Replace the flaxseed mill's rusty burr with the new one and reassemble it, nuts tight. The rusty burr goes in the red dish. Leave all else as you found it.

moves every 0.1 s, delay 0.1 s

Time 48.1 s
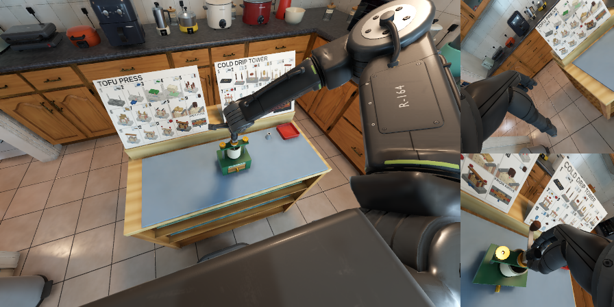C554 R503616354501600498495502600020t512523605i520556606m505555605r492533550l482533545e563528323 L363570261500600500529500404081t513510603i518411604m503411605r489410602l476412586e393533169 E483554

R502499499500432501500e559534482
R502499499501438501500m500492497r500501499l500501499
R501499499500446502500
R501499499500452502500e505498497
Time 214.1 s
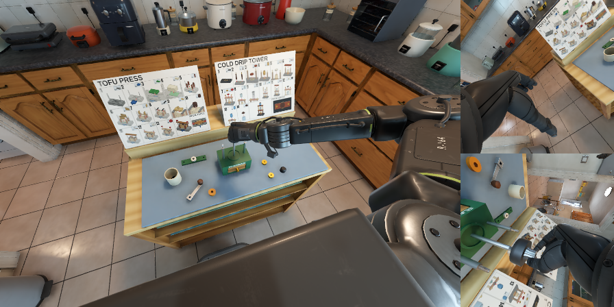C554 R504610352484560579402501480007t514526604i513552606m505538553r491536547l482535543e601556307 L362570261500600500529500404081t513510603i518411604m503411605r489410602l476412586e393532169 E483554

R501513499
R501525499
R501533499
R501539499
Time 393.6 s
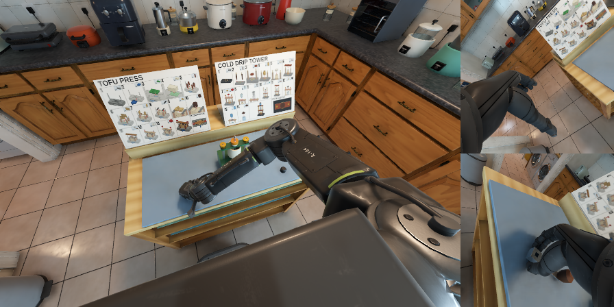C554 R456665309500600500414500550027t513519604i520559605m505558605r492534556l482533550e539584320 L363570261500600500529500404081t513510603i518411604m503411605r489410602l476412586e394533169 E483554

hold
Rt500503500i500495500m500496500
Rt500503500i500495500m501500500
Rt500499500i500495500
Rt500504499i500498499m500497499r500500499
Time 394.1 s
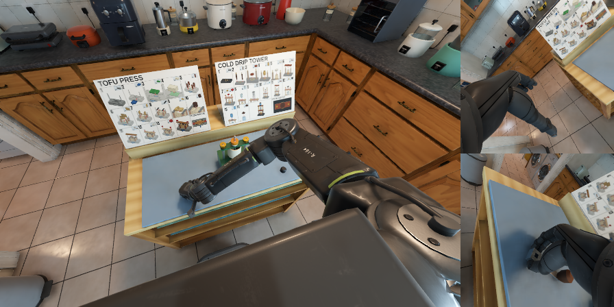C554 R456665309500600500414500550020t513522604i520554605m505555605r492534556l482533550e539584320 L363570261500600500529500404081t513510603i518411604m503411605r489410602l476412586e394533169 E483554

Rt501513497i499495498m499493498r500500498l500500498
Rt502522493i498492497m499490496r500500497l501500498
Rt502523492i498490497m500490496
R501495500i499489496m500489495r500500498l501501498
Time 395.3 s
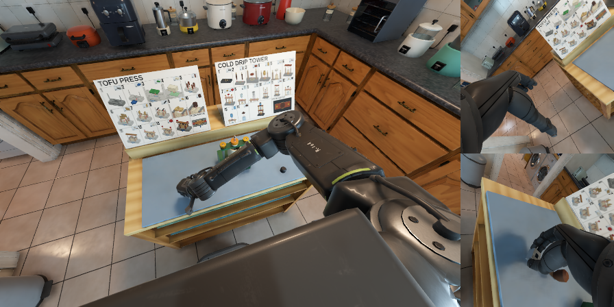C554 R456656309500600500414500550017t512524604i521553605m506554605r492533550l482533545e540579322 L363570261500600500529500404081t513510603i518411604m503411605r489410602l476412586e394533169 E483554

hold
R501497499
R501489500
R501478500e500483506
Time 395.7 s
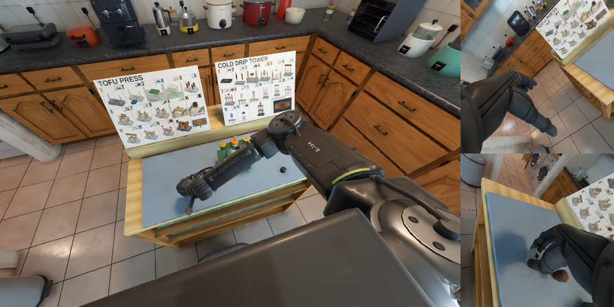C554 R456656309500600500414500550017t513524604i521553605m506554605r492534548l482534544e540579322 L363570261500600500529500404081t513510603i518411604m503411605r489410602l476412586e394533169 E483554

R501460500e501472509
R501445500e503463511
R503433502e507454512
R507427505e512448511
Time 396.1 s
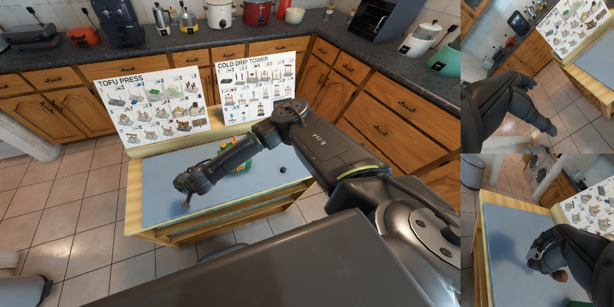C554 R456643309500600500414500550017t513524604i521553605m506554605r492534548l482534544e541571325 L363570261500600500529500404081t513510603i518411604m503411605r489410602l476412586e394532169 E483554

R515426512e522444509
R524430520501498499500e533445505 Le499502500
R535441530504489499500e549447500
R543453538507478499500e561450494
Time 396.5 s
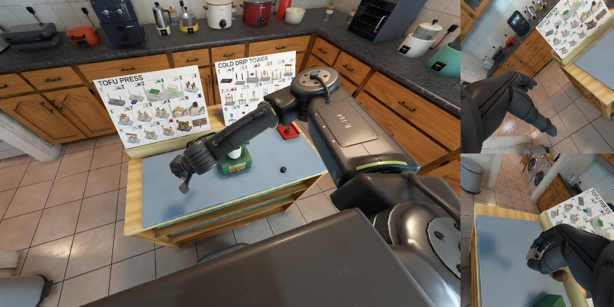C554 R461619313500600501413500549017t513524604i521553605m506554605r492534548l482534544e548554328 L363570261500600500529500404081t513510603i518411604m503411605r489410602l476412586e394533169 E483554

R551469545509470499500e565457487
R556481549510467500500e560463482
R558492551509469500500e554473480
R558498553509471500500e551489480
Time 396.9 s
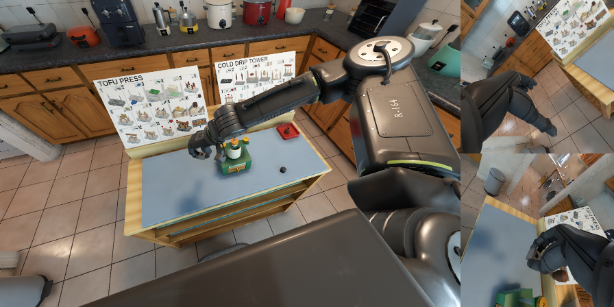C554 R477610328499599510402498518017t513524604i521553605m506554605r492534548l482534544e567539325 L363570261500600500529500404081t513510603i518411604m503411605r489410602l476412586e393533169 E483554

R558502553509473500500
R556504552509474501500
R549504544508478501500t504522492m499488495r500501499l500501499
R539504534506482501500
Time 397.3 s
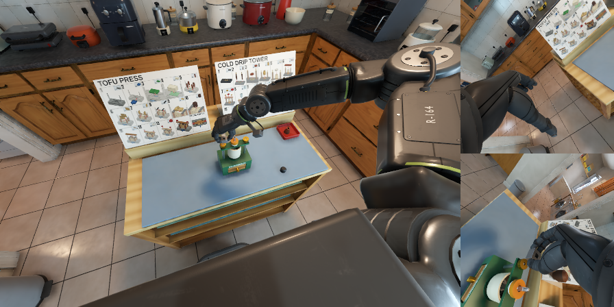C554 R496610346495598519401497487017t513524604i521553605m506554605r492534548l482534543e584540318 L362570261500600500529500404081t513510603i518411604m503411605r489410602l476412586e393533169 E483554

R524502520504489500500
hold
hold
hold
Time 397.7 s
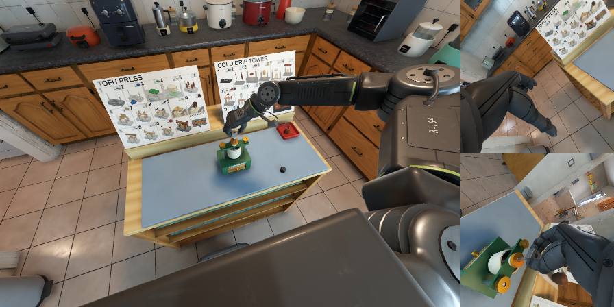C554 R503611353492597522403497474017t514524604i521553605m506553605r492535547l482535543e590546316 L362570261500600500529500404081t513510603i518411604m503411605r489410602l476412586e393533168 E483554

hold
hold
R501503500500496500500
R500506499500492500500
R500509499500492500500
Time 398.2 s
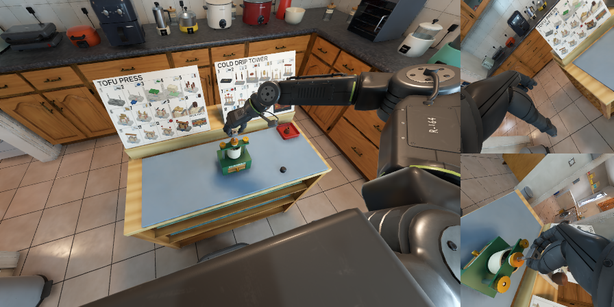C554 R503611353492597522404498474017t514524604i521553605m506553605r492535547l482535543e590547316 L362570261500600500529500404081t513510603i518411604m503411605r489410602l476412586e393533169 E483554

R500510499t501523492m499490496r499501500
R501507499
hold
hold
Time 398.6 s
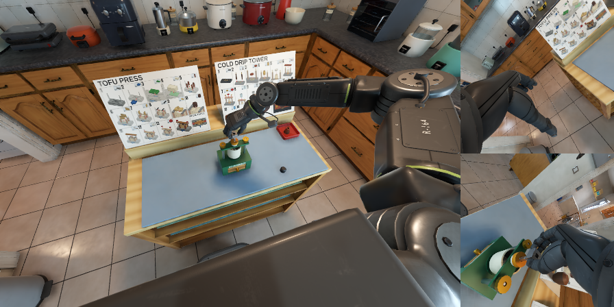C554 R503614353490597521406498467016t514524604i520553605m505553605r491536547l482535543e589549317 L362570261500600500529500404081t513510603i518411604m503411605r489410602l476412586e393533169 E483554

hold
R501501501
R501498501
hold
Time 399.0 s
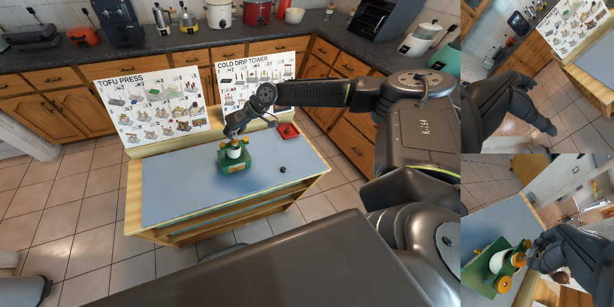C554 R503614353490597522406498467016t513524604i520553605m505553605r491536547l482535543e588549317 L362570261500600500529500404081t513510603i518411604m503411605r489410602l476412586e393533169 E483554

R501499501
R500500500
Re498497501
R500500498m500488495
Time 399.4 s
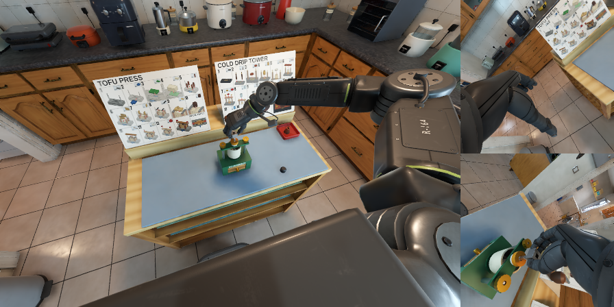C554 R503613353490597521406498467017t513524604i520553605m505553605r491536547l482535543e588549317 L362570261500600500529500404081t513510603i518411604m503411605r489410602l476412586e393533169 E483554

R500500497
R500500497
R501500497
hold
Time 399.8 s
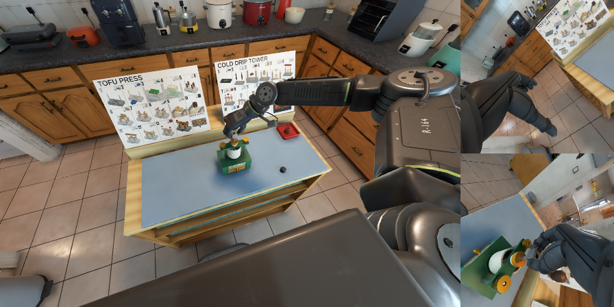C554 R503613353490597521406498467017t513523604i520552604m506553605r491536547l482535543e588548317 L362570261500600500529500404081t513510603i518411604m503411605r489410602l476412586e393533169 E483554

R502500497
R502500498
R502500499t503523491i498491497
hold
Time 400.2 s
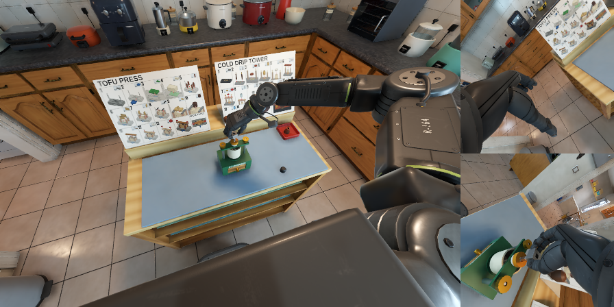C554 R503614353490597521406498467017t513523604i521552605m506553606r491536547l482535543e589548316 L362570261500600500529500404081t513510603i518411604m503411605r489410602l476412586e393533169 E483554

R502499501
R501499501
hold
R499499500
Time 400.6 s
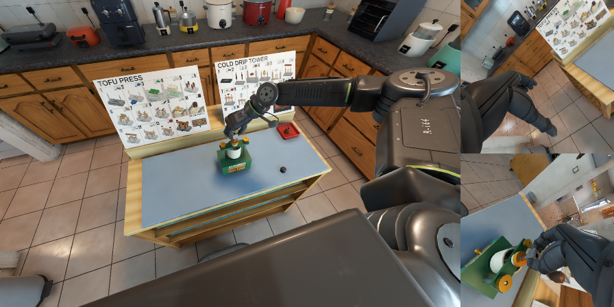C554 R504614353490597521406498467016t513524604i520553605m506553606r491536547l482535543e589548316 L362570261500600500529500404081t513510603i518411604m503411605r489410602l476412586e393533169 E483554

hold
R499500499
R500500498
R500502498
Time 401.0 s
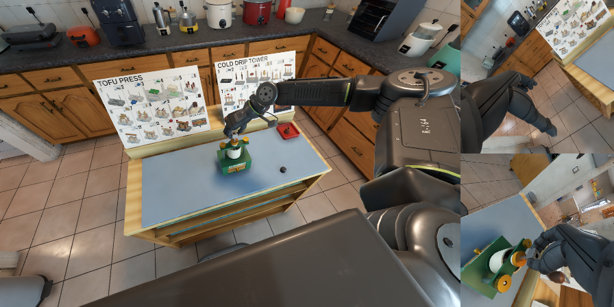C554 R503614353490597521406498467017t513524604i520553605m506553606r491536547l482535543e588548317 L362570261500600500529500404081t513510603i518411604m503411605r489410602l476412586e393533169 E483554

R501503498
hold
Rm498488494
hold
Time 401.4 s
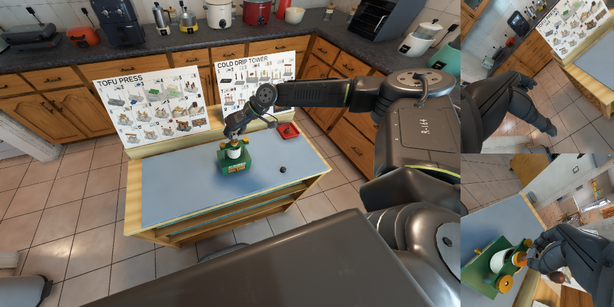C554 R503615353490597521406498467017t513524604i520553605m506553606r491536547l482535543e588549317 L362570261500600500529500404081t513510603i518411604m503411605r489410602l476412586e393533169 E483554

hold
R502500498505502504500
R502501497509504507500
R502501497509504507500
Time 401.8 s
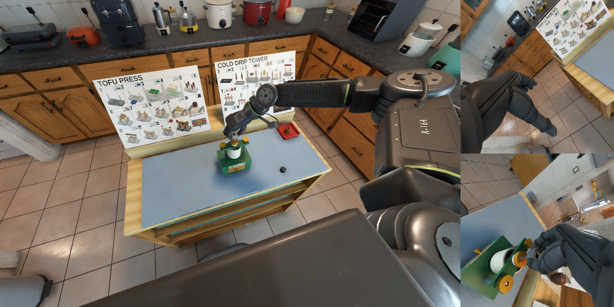C554 R503615353490597522406498467016t514524604i520553605m505553605r491536547l482535543e589549316 L362570261500600500529500404081t513510603i518411604m503411605r489410602l476412586e393533169 E483554

hold
hold
R501499499
hold
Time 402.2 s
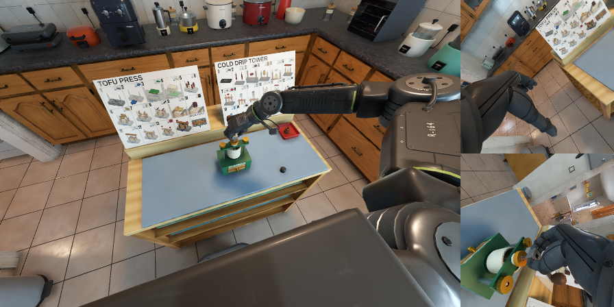C554 R503615353485594530405494470016t514524604i520553605m505553605r491536547l482535543e592550314 L362570261500600500529500404081t513510603i518411604m503411605r489410602l476412586e393533169 E483554

hold
R501501500499498500500
R501503500497496501500
R501504500
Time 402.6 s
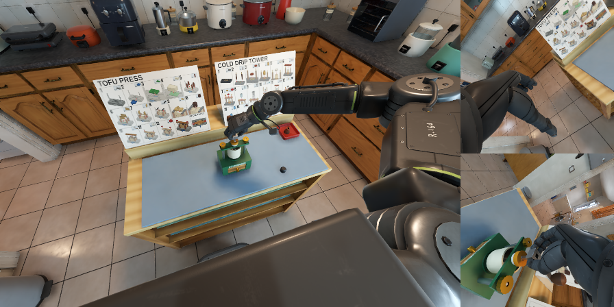C554 R504615353485594530405494470016t514524604i520553605m505553605r491536547l482535543e592550314 L362570261500600500529500404081t513510603i518411604m503411605r489410602l476412586e393533169 E483554

R500504499t501522492i498490498m500488494
R500502498
R501501497
R502501497
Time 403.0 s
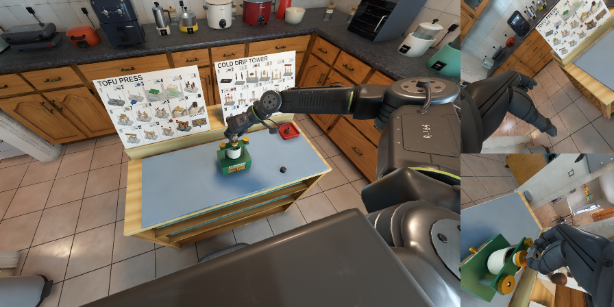C554 R503617353483595527406493467017t513524604i519553605m505553605r491536547l482535543e591552315 L362570261500600500529500404081t513510603i518411604m503411605r489410602l476412586e393533169 E483554

hold
R501501500
hold
hold
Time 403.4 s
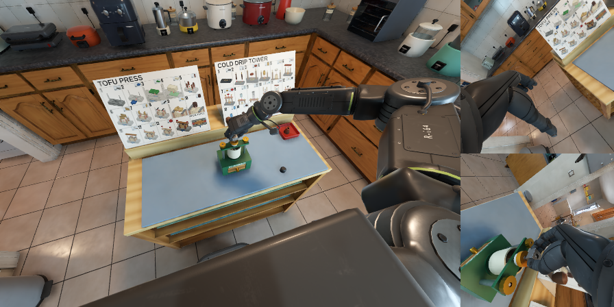C554 R504617353483595527406493467016t513524604i519553606m505553605r491536547l482535543e592552314 L362570261500600500529500404081t513510603i518411604m503411605r489410602l476412586e393533169 E483554

hold
R500500499
R500501499
hold
